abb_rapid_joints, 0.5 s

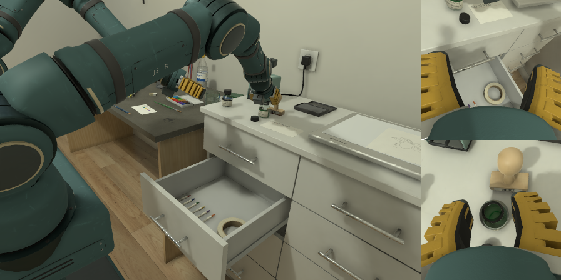R joints -6 67 9 60 -44 12 14, 830 2 407, 70 31 -65, 40 -92 0, 44. L joints 31 38 37 125 -19 -23 -27, 586 69 457, 70 -56 -44, -56 -82 15, 73. Torso joints 55. Camera 58 -566 692, 61 67 -44, 75 -66 3
T_ROB_R: MoveAbsJ [-5.6,66.6,8.9,59.6,-43.9,12.2,13.8], vmax, fine, tool0;
T_ROB_R: g_MoveTo 43.8;
T_ROB_L: MoveAbsJ [30.7,37.6,36.6,125.4,-19.2,-23.3,-26.6], vmax, fine, tool0;
T_ROB_L: g_MoveTo 72.8;
Set_torso [55.5];

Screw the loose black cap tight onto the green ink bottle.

T_ROB_R: MoveAbsJ [-5.1,68.8,10.5,56.0,-43.7,13.8,12.2], vmax, fine, tool0;
T_ROB_R: g_MoveTo 3.9;
T_ROB_L: MoveAbsJ [30.7,37.6,36.6,125.3,-19.2,-23.3,-26.6], vmax, fine, tool0;
T_ROB_L: g_MoveTo 72.0;
